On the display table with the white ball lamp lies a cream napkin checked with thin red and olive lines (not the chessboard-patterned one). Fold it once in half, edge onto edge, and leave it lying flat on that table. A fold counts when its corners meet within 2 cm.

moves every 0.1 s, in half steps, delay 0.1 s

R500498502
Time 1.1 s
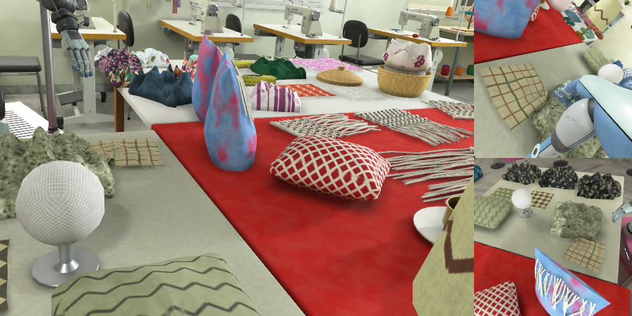C522 R389580597500600500568500427081t513490603i518589604m503590605r489590602l476588586e274510651

Rm500499500
Ri498500500m500484499r500491501l500498501
Ri496500500m500463488r500464495l502480506
Ri496500500m501452468r502446473l505455497
Ri497500500m502463463r502455456l506447474
Rm502482471l504465460
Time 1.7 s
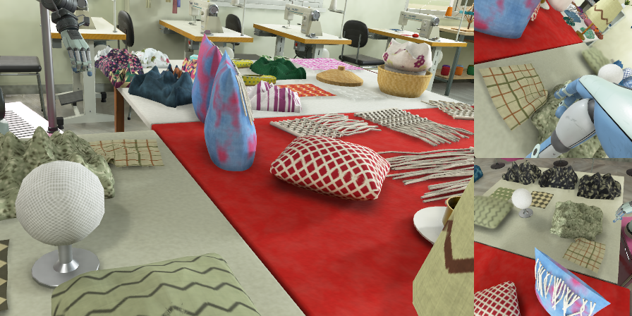C522 R389579597500600500568500427065t513490603i514589604m504546586r490545589l479556590e274510651

Rm501495487
Rm500498494l500501485
Rt500501500m500500496r500500495l500501496
R505502497t500509501i500492501l500500498
R512504493500502500500t500512501i500489501
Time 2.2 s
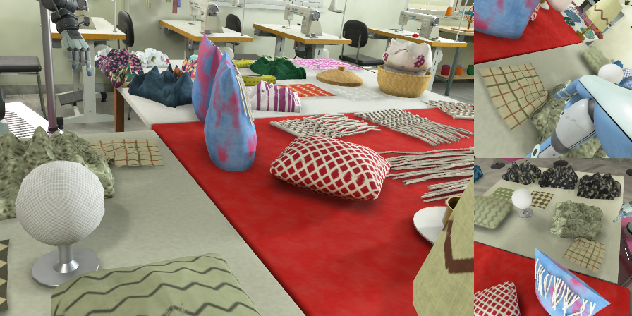C522 R389580597500600500568500427060t513490603i513589604m505536563r491533557l482533551e274510651

R525508490500506500500t500515501i500487501
R539514485500508500500t500506501i500494501
R553522478500510500500t501520500i501480500m500500498r500501498l501500498
R565528473498514500500t500503500i500497500m500500499r500501500l501500500
R572534469498516500500t501518498i501483498m500500498r500500499l500500499
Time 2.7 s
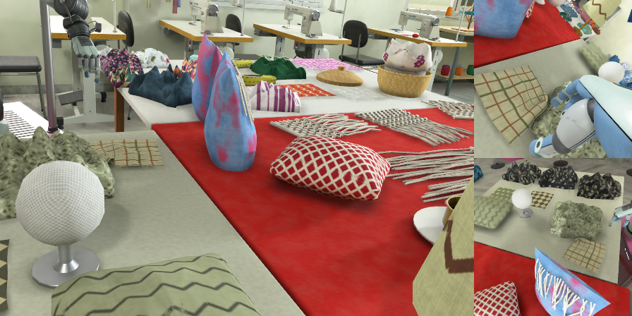C522 R399584592500600500563500423030t513510605i514568606m505537562r491534555l482533549e285507647

R579538466500516500500t499495499i499506499m500500501r500500501l500500501e596476423
R567536472500514500500e577476394
R551530478500510498500e553480381
R539524485500508498500e538488359
R535522486500508500500e536498328
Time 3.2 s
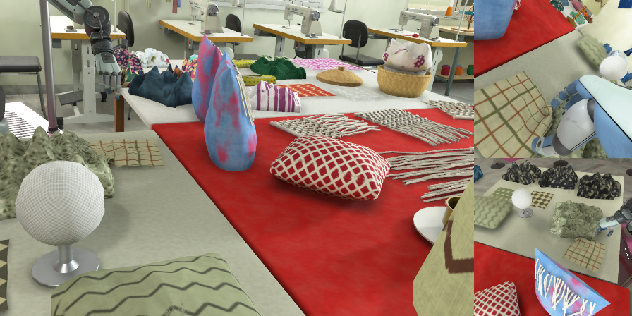C522 R417593585499600500553500415033t512508604i513571605m505537562r491534555l482533550e307501625

R539524483500508498500e550514311
R551536480499510498500
R558548476498514500500
R562558477500516500500
R560564476500516500500
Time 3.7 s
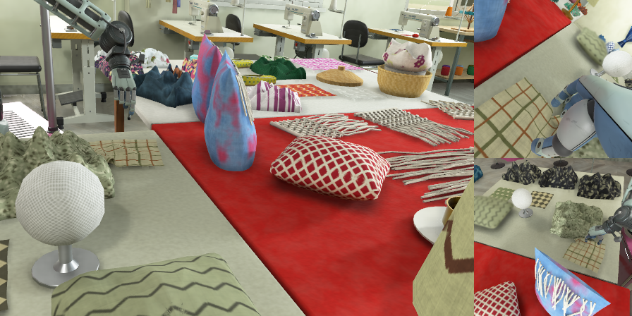C522 R430603579500600500544500410034t512508604i513571605m505537562r491534555l482533550e324506582

R553568478498516500500
R544568482498514500500e583550451
R533562486500512500500
R521550491500510500500
R514536495500508500500
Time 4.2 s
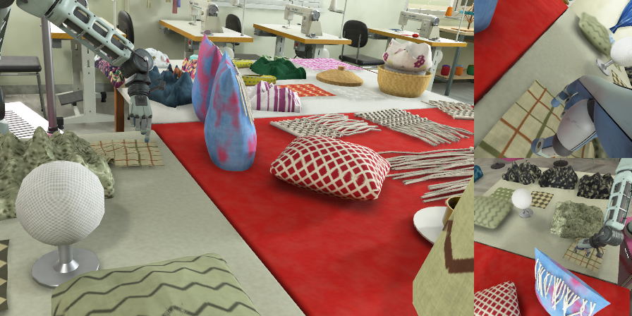C522 R442621574500600500532500405034t512508604i513571605m505537562r491534555l482533550e347519567

R509522498
R502508499
hold
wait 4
R498496501
R498494501
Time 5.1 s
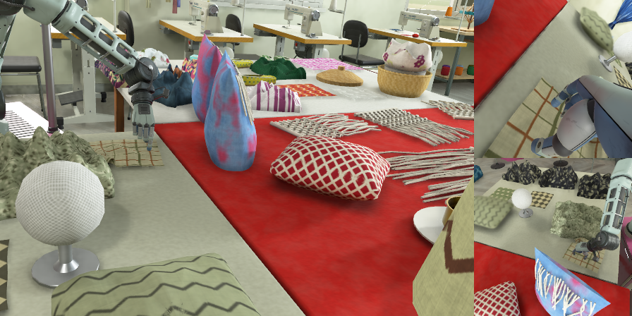C522 R444625574499600500529500404034t512508604i513571605m505537562r491534555l482533550e352522565

hold
hold
hold
R500502502
R500506502
R498508501
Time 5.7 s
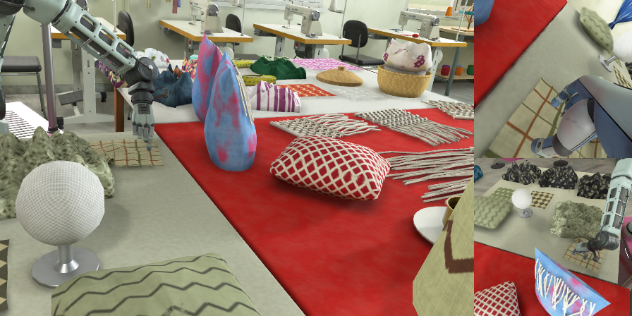C522 R444626574500600500529500404034t512508604i513571605m505537562r491534555l482533550e352522565

R498508501
R498510501
R498510501
R500510502
R500508502
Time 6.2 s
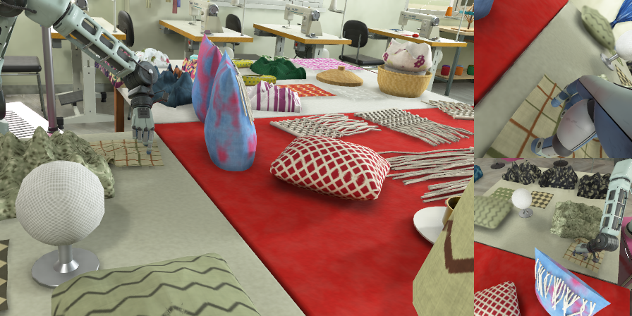C522 R444629574499600500529500404034t512508604i513571605m505537562r491534555l482533550e353523565

R500508502e506508491
R498508501
R498510500
R500510502
R500510502
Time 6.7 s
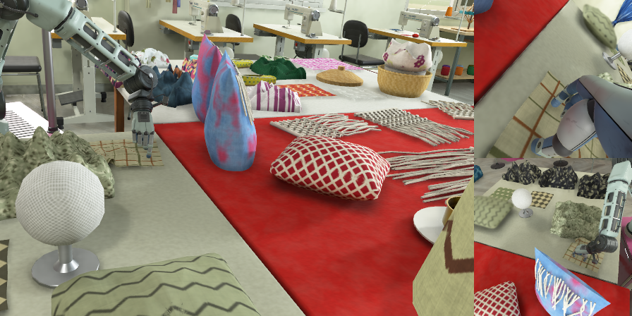C522 R444632574499600500529500404034t512508604i513571605m505537562r491534555l482533550e355525563

R500508502
R498498501
Rt501499501i500500501
hold
R500498500
Rt501500500
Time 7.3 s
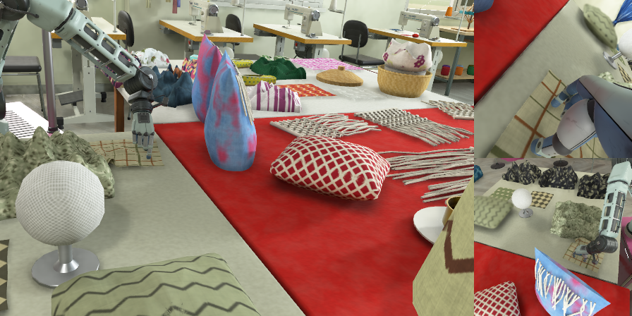C522 R444632574499600500529500404034t512507605i512571606m505537562r491534555l482533550e355525563

hold
Rt501505500i501495500
R498502501t501517498i501483498m500500498r500500498l500500498
R498504501t502526496i503474495m500500497l501500498
R498506501t501522496i502479496r500500497
R500506500t501513498m500500497l501500498
R500504500t500503500i499500501m500500497r500500498
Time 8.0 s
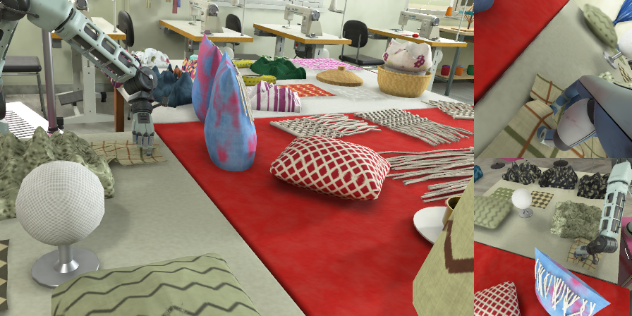C522 R444633574500600500529500404005t513526602i515550602m505537560r492534553l482533548e356525563

R498504500t500498502i499503502r500500498l500500498
Rt500496502i499504502m500500497r500500498l500500498
Rr500500498
Rm500500499r500501499l500501499
Ri499504502m500500502r500501500l500501500
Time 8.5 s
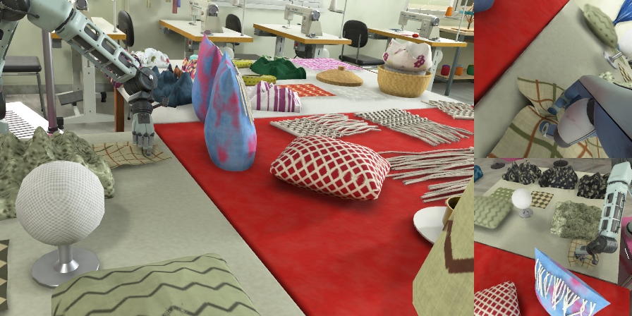C522 R444633574500600500529500404001t513530602i514549603m505537556r492534551l482533546e356525563

R500506502t499495502m500500503r500501502l500500501
R505506505500498500500i499505502m500500503l500500502
R510506509500494500500m500500503r500500502
R516506517500490500500i499503501r500500502l500500502
R521506522500486500500t501497501m500500502
R525506523500486500500
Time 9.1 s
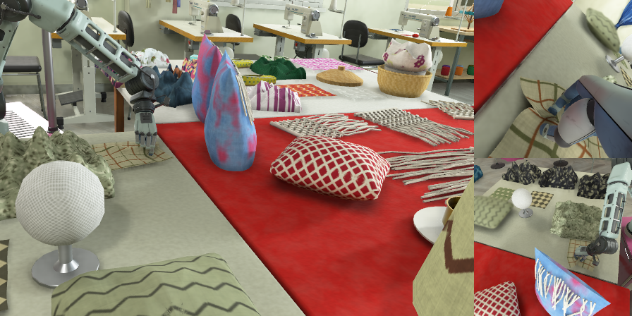C522 R446632575500600499533499406004t512527603i513552604m505537559r492534553l482534547e357526564

R523506522500486500500
R518506519500488500500m500500501r500499501
R511506513l501499501
hold
R501506504502498500500
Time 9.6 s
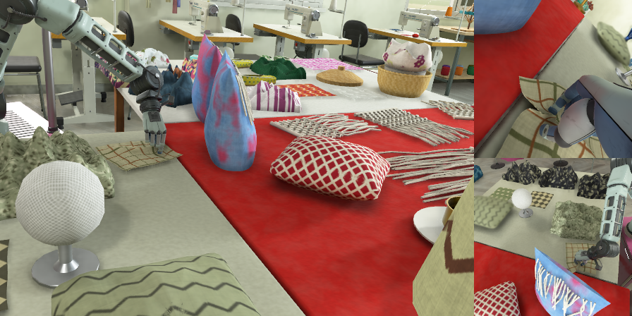C522 R451632580500600499543499410005t511527603i513552605m506536561r492534554l482533548e360527564

hold
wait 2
R500506502500500500500t501497501i500502501
Rt501486503i499513503m500500501
Rt501471502i499528502r500500501l500500501
Rt502466500i499535499
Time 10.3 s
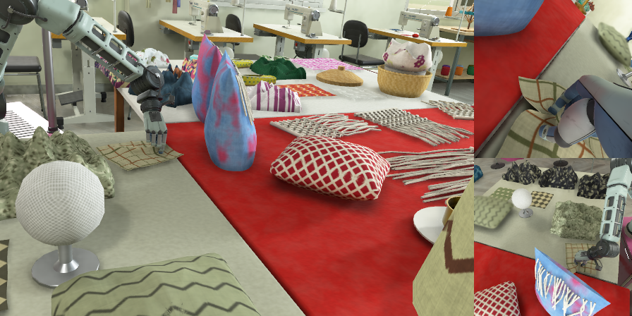C522 R452632580500600499543499410010t511523605i513554606m506536561r492533554l482533549e360527564

Rt502467496i501534495
Rt502472493i502523493
Rt502478493i502517494
Rt502485494i502513494
R498500501
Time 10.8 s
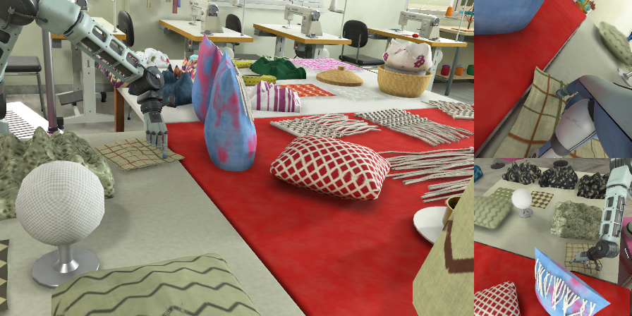C522 R452633580500600500543500410070t513483601i514595601m506536562r492533555l482533550e360528564

Rt500497498i499496502
Rt499507503i499492504
Rt499511505i499491504
hold
Rt499506502i499494502
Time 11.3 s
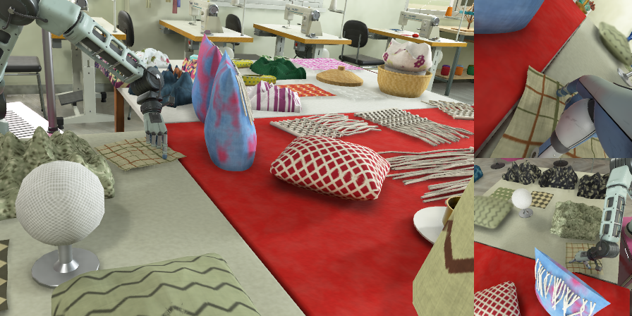C522 R452633580500600500543500410068t513484601i513592602m506536562r492533555l482533550e360528564

Rt499505502
R498504501t500505502i500496502
R498506501t500505502i500496502
Rt500506502
Ri500495502
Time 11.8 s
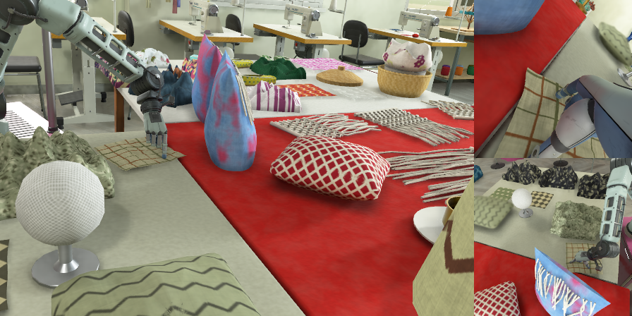C522 R452633580500600500543500410064t512487602i512590603m506536562r492533555l482533550e360528564

Rt500506502
Rt500507502
R498506500
R499506498500504500500t501508503i501495502
R497508495500510500500
R496506491500516500500
R497506487500520500500
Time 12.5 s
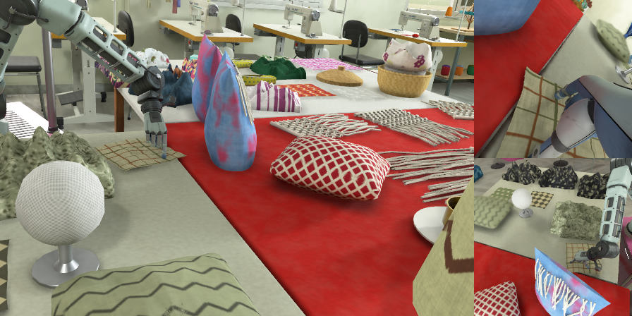C522 R452633580500600500539499408061t512489603i514588604m506536562r492533555l482533550e360528564

R496508484500522500500t502507502i499497501
R495508486500520502500
R495506488500516502500i499499500
R496506493500512500500i498500500
hold
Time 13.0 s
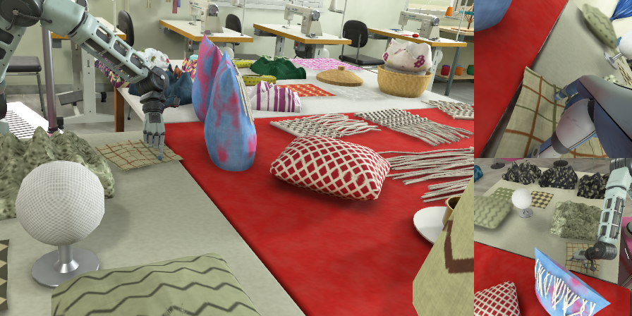C522 R451633577500600499524499403058t513490603i514586605m506536562r492533555l482533550e362529565

R499508498i498501499
Rt502505502i499501500
Ri500502500
hold
R498506500i500502499
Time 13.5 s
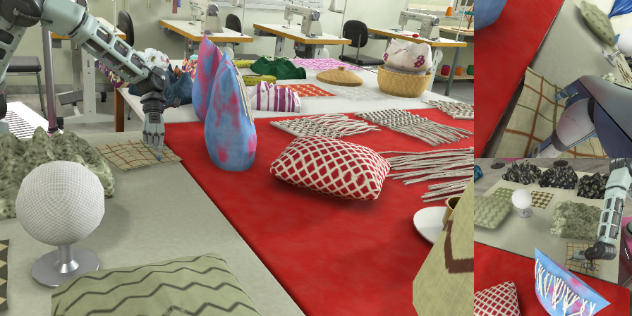C522 R451633577500600500523500403060t512490603i512588604m506536562r492533555l482533550e363529565

hold
R499506498500502500500t502505501
R500506492500504500500
R503506482500506500500t503504501i501503499
R506506475500508502500i501504499
R507506473500508502500
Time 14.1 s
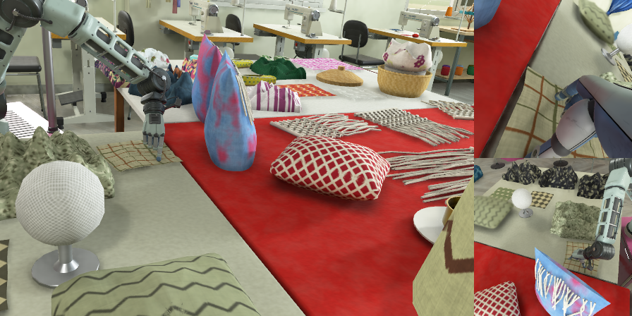C522 R452633574500600500520500402059t514490603i512587604m506536562r492533555l482533550e363529565

R506506477500508500500t501504502i501503499
R503506482
R501504490
R499504496498502500500t500506502
Rt500506502
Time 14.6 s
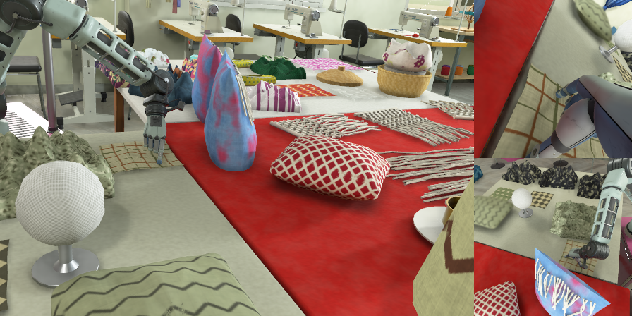C522 R453633570500600500516500401063t514488603i513591603m506536562r492533555l482533550e364530564

Ri500499501
R498494501500498500500t500507502i500498501
R496486499498494500500
R488476497498488500500
R471464499498482500500t499497499
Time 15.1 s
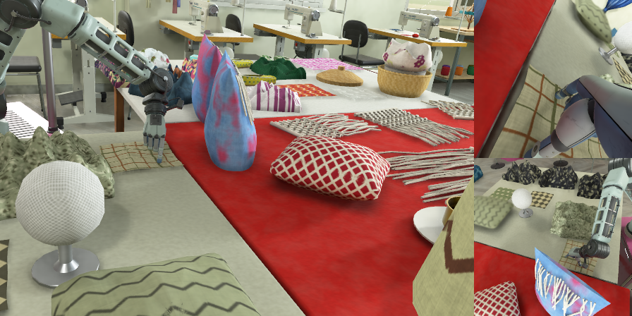C522 R453631570500600500518500402056t514495605i513589604m506536562r492533555l482533550e363530564

R456460501500478500500t499495499
R444472500500476500500
R440488499500476500500t500497499e436464506
R451496500500482500500e451474504
R465500499500488500500e468484504
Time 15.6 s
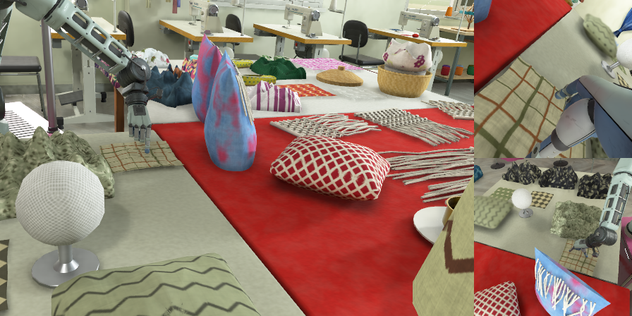C522 R440625569500600499538499408061t513490603i513589604m506536562r492533555l482533550e347519566

R483500502500494500500
hold
hold
R500504500t500503501i500498500
R500510500t500512501i500490501
R500512500500502500500t500513501i500488501
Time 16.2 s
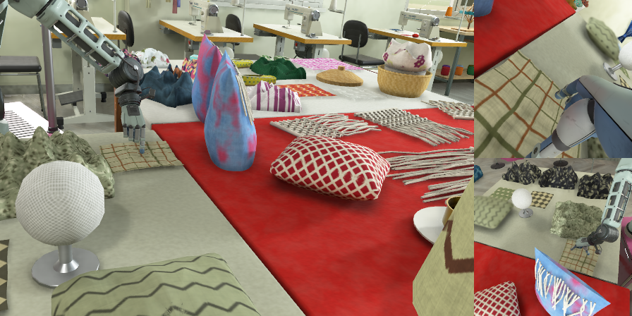C522 R437626569500600499542499409060t513490603i513588604m506536562r492533555l482533550e343517566

R500512502t499513500i499486501
R500508502500502500500t499508500i499493501
Ri500494500
Rt501510500i501490500r500500499l500500499
Rt500501500i500499500r500501500l500501500
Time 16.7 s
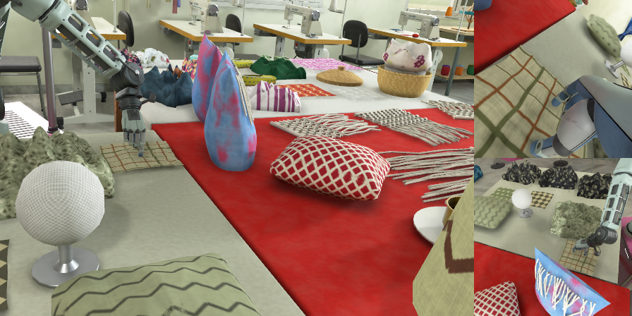C522 R438629569500600499540500408036t512506605i512573606m506536562r492533555l482533550e345519566

Rt501509500i501493500
R500502502t500497500i500504500r500500501l500500501
R500506502
R500510502
R500510502
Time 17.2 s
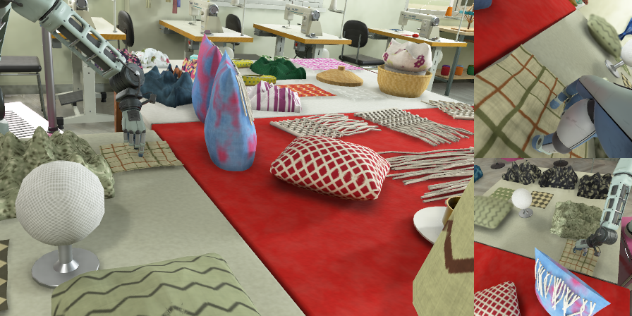C522 R438630569500600500540500408030t513510605i513569606m506536562r492534556l482533550e346519565

R500508502
R498508500t500499500
R498510500
R500510502
R498498501
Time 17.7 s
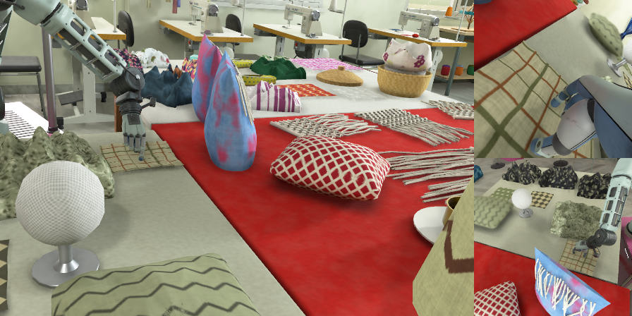C522 R438632569500600500540500408034t513508605i513571606m506536562r492534556l482533551e348520565

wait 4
R500498502
R500500502
R500502502
R500504502
R500506502
R498508501
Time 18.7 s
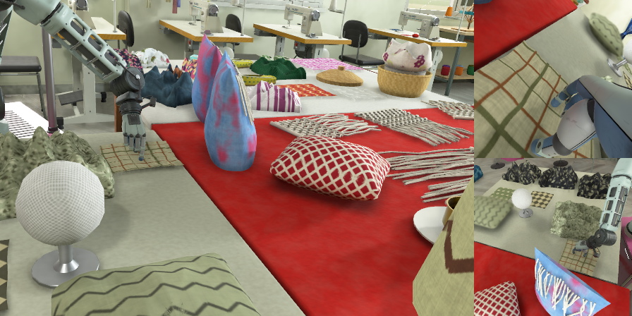C522 R438632569500600500540500408034t512507604i513572605m506536562r492534556l482533551e348520565

Rt502500500
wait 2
Rt501505500i500495500
R500506502
hold
Rt501505500i500495500
Rt501505500i500495500
R498504500t501501500
Ri501495500
R498506501i501495500
hold
Ri500495500
hold
Ri500495500
R498504501i501495500
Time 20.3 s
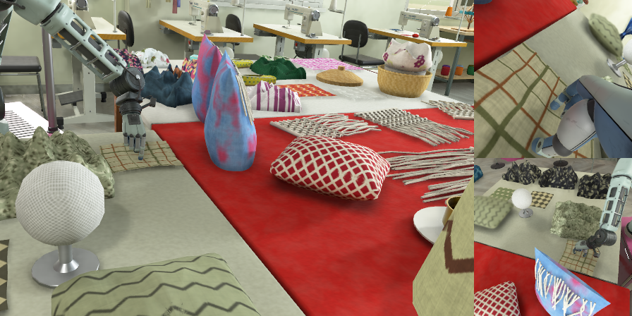C522 R438632569500600499540499408030t512509604i512565605m506536562r492534556l482533551e348520565

hold
R498506501i500495500
Ri500495500
hold
Ri500494500
Ri501494500
R498504501i501494500
Rt500502500i501497499
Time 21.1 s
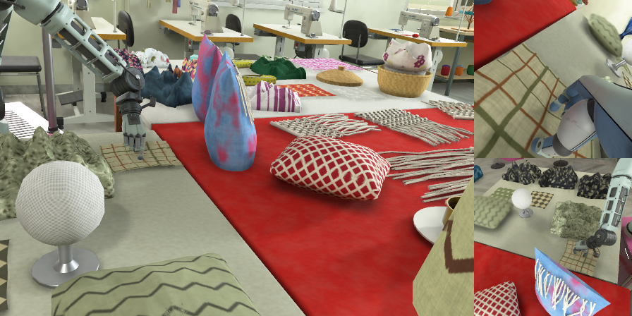C522 R438632569501600499540499408029t512508604i512564606m506536562r492534556l482533551e348520565

Rt500509500i501491499r500500499l500500499
R499506504t501516499i502485497m500500498r500500497l501500498
Rt501520497i502482495m500500497
Rt502520496i502484495l501500498
Rt502516497i502489497m500500497r500500498l501500498
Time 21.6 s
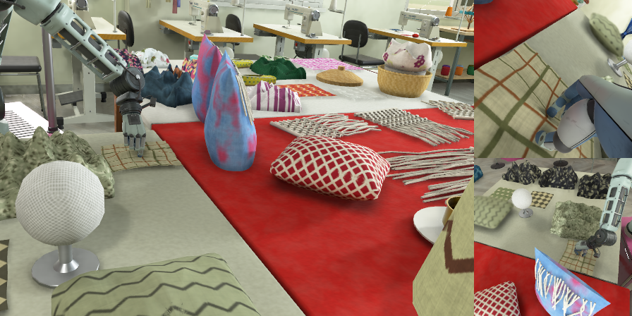C522 R438633569500600500540500408008t512521603i514548602m506536560r492534554l483533549e348520565

Rt501510498m500500497r500500498
Rt501507499i501495499r500500498l500500498
Rt501508498i501493498m500500497r500500498l500500498
Rt501509498i501492497r500500498l500500498
Ri501491497m500500498r500500498l500500498
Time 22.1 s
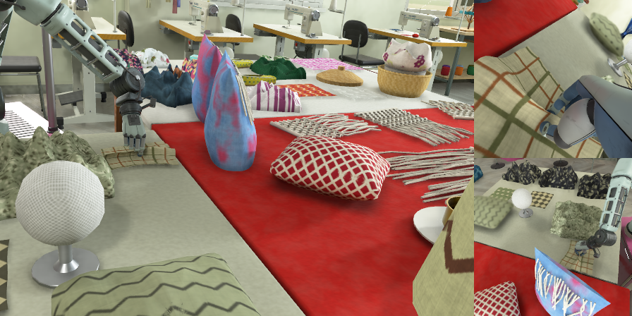C522 R438633569500600500540500408000t513530602i515543602m506537556r492534551l483533546e348520565

Rt501510497i501490496m500501498r500500498
R498502500l500501499
Rt501511497i501489496r499501498l500501499
Rm500501499
Rt501512497l500501499
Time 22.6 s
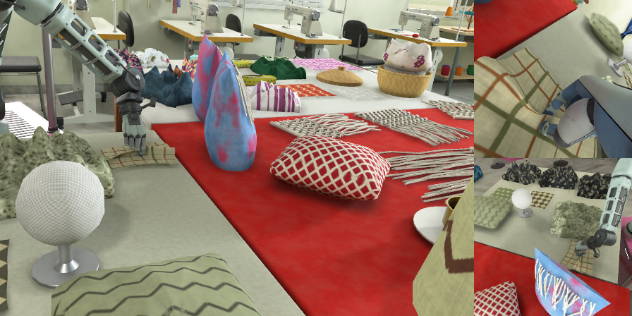C522 R438633569500600500540500408000t513530602i520541603m506538553r492534548l482534544e348520565

Rt501512496r500501499
Rt501512496
Rt502512496r500501499l500501499
Rt502512496r500501500
hold
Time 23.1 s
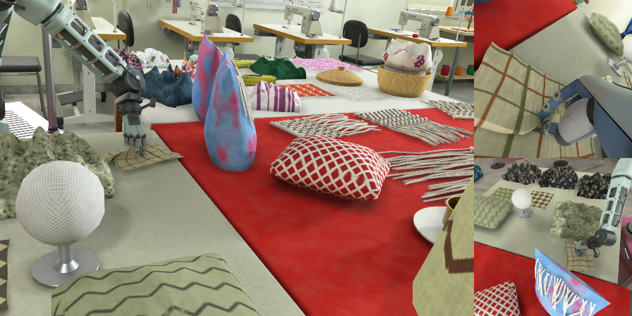C522 R438633569500600500540500408000t512532602i522539603m506538553r492535547l482535543e348520565

Ri495491496r500501500
hold
hold
Rt504510497i495491496
hold
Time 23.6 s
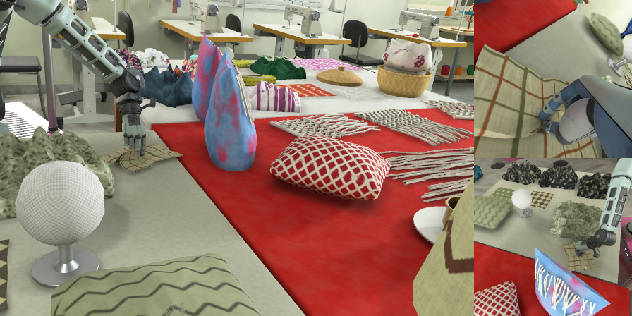C522 R438633569500600500540499408000t510534602i521538603m506538553r492536547l482535542e348520565

Rt505511497i496491496
Ri497489494
Rt506511496i499487494
Rt508512496
hold
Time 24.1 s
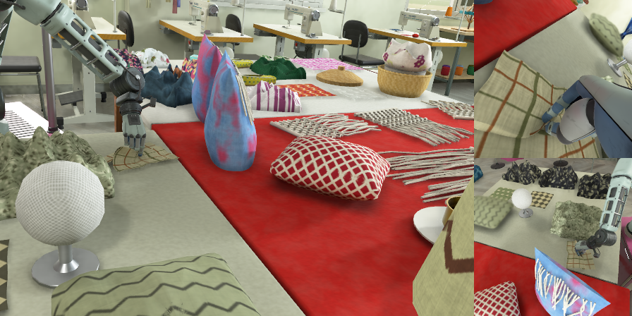C522 R438633569500600499540499408000t506534602i516539604m506538553r492536547l482535542e348520565

Ri502485493
Rt509514496
Rt509514495
Rt509517495i503484492
hold
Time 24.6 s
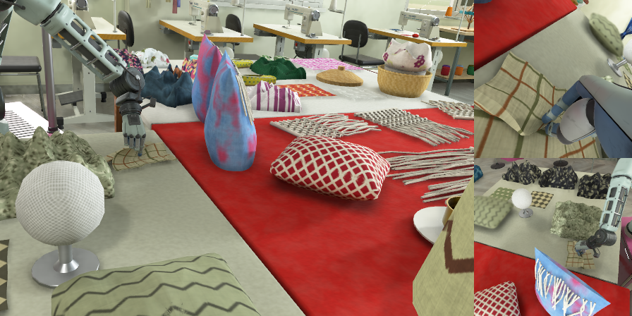C522 R438633569500600499540499408000t505533603i515538604m506538553r492536547l482535542e348520565

hold
Rt509517494i503483491
hold
hold
hold
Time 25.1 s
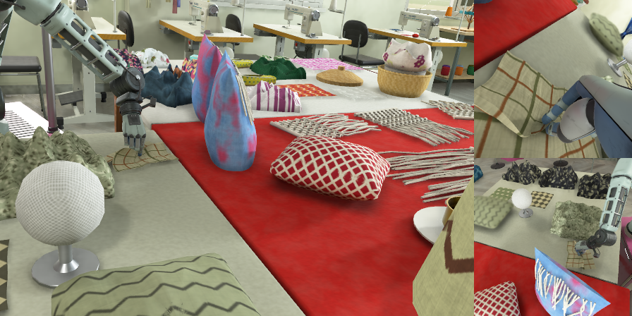C522 R438633569500600500540499408000t505534603i515538604m506538553r492536547l482535542e348520565

hold
hold
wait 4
Rt509512497i502489495m500499501r500500501l500500501
Rt508494502i499510502m500499504r500500503l500500502
Rt506476502i497530503m500499508r500498506l500499504
